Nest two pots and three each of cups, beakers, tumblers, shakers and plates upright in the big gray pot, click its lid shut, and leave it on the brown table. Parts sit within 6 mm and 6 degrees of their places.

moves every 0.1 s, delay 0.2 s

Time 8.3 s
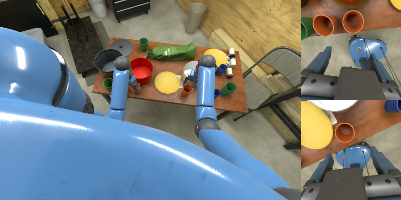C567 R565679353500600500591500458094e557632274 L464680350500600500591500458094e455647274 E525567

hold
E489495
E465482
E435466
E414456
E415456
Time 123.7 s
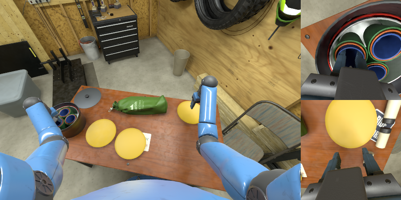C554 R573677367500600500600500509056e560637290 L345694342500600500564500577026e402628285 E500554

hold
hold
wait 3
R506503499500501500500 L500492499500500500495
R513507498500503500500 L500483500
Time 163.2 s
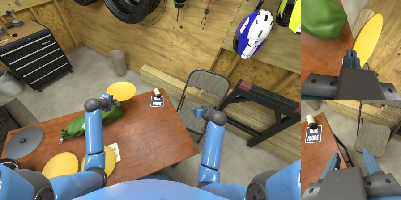C554 R572675361494573568600502507058e553650247 L436668372517573566518432571002e441649259 E500554

L497500500
R500500500
hold
L500499500501500500500
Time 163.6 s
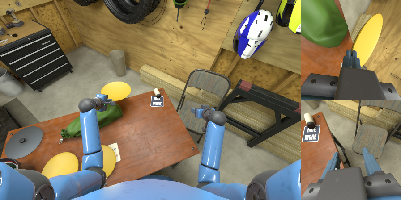C554 R573675361495573568600500508058e553650247 L430668372515574566515432572002e440649260 E500554

hold
B500500503
B500500513
B500501528
B500501542
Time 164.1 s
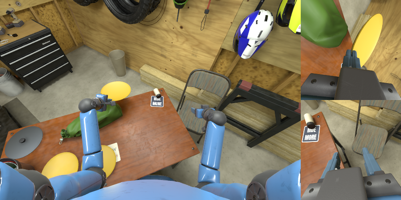C554 R573675361495573568600500508058e553650247 L430668373515573567516432572002e440649259 E500554

L499500499 B500502553
B500502562
B500502568
B500502571
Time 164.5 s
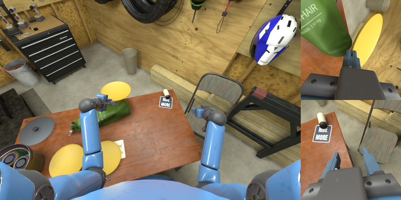C554 R573675361495573568600500508058e552650247 L430668372514573566516432572002e440649259 E500554

B500503572
B500502569
B500502563
B500502553
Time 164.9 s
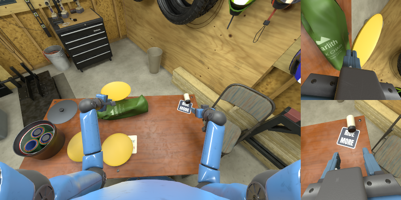C554 R573675361495573568600500508058e553650247 L430668372515573567516432572002e440649259 E500554

B500501541
B500500528
B500500515
hold
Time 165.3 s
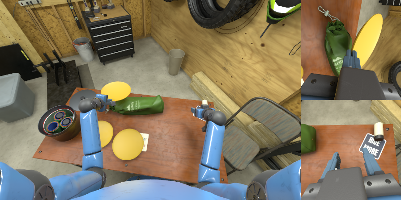C554 R573675361495573568600499508058e553650247 L431668372515573567515432572002e441649259 E500554

hold
hold
hold
R505503501500501500500
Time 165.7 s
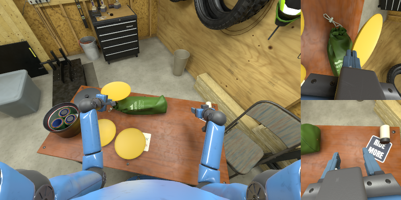C554 R573675361495573568600500508058e553650247 L430668372515573567516432572002e440649259 E500554

R513507503500503500500
R526513507500505500500
R537520511500507500500
R547525513500509500500
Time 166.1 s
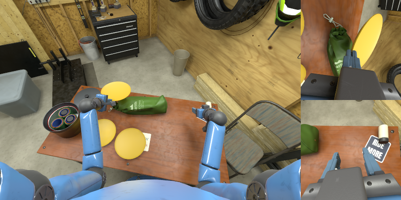C554 R577677362497573568600500505058e554650249 L431668372515573567516432572002e440649259 E500554

R552528514500510500500
R549526513500509500500
R542522511500508500500
R529515507500506500500
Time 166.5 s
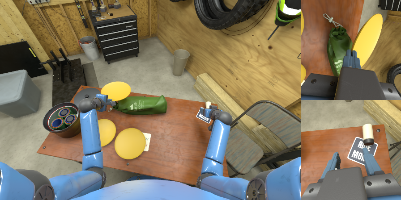C554 R595687368504573568600500493058e557649256 L430668372515573567516432572002e440649259 E500554

R517509504500504499500
R508503502
R502500500500501500500
hold
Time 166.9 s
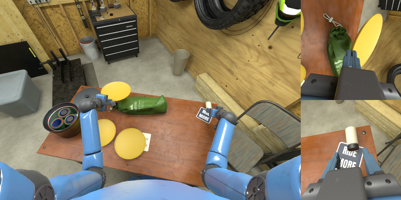C554 R608694371510573567599500485058e562648263 L430668372515573567516432572002e440649259 E500554

R500500500
R501501501
R501504505
R501510510
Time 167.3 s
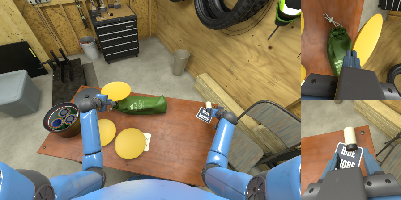C554 R609695372511573567599500484058e563648263 L431668372515573567516432572002e440649259 E500554

R502517514
R503522514
R502523509
R500523503
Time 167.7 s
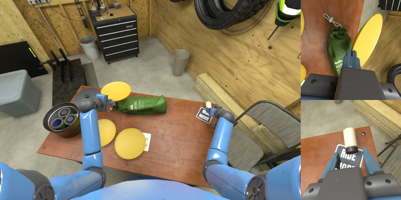C554 R610699376511573567599500484058e564647267 L431668372515573567516432572002e440649259 E500554

R499520499
R500515499501500499460
R500509499501500500460
R500505499500500500460
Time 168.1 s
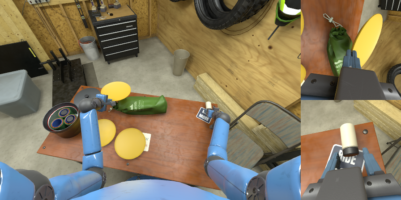C554 R610709378511573567599500484058e566645271 L430668372515573567516432572002e440649259 E500554

R500501500500500500460
R500501500500500500490
R500501500500500500490
R500501499499500500490
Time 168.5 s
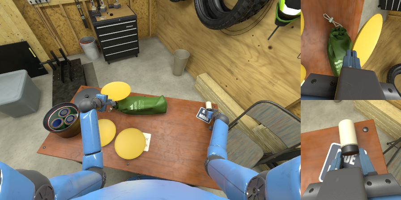C554 R610712378511573568599500484041e567645271 L431668372515573567516432572002e440649259 E500554

hold
hold
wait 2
R500494500 L500500493
R500484500 L500500483
